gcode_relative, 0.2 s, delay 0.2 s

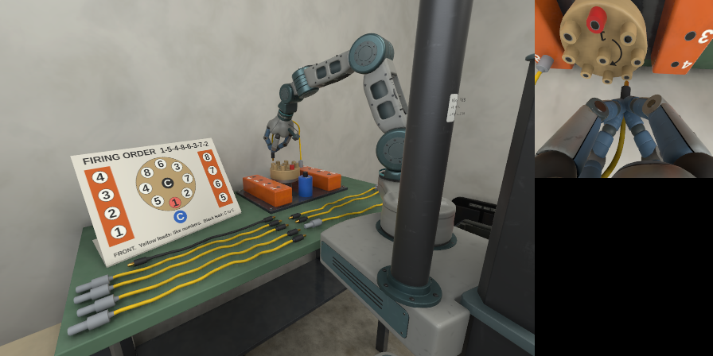R 682 79 195, 57 7 -82, 42 83 36, 0, tips 0 -6 159, 11 0 160, 0 13 158, -13 0 158. Base. Camera -284 475 355, 90 -33 -27, -36 -93 -5

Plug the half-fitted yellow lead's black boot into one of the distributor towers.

G91 G1 X0.2 Y0.3 Z-7.5
M100 (thumb) 0.0 -7.9 4.9
M100 (index) 11.0 0.0 8.0
M100 (middle) 0.0 11.0 7.0
M100 (ring) -11.0 0.0 7.0
